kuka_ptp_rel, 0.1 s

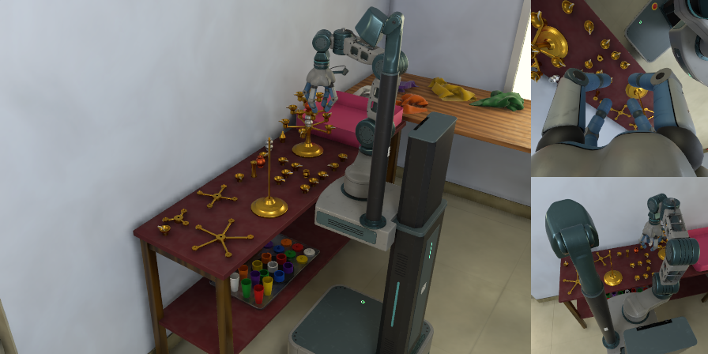R joints 75 -65 -15 105 -31 90 -70, 350 -167 382, 0 0 -100, 0 100 0, 47, tips 0 -33 157, 33 0 158, 0 33 158, -33 0 158. Torso joints 594. Base. Camera -651 1637 1273, 49 -70 -51, -82 -57 0

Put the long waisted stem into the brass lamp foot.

PTP_REL {A1 -0.03, A2 0.06, A3 0.08, A4 -0.04, A5 0.01, A6 -0.02, A7 -0.03}
SET_base({forward 2.9, left 0.0, turn_left -0.64})
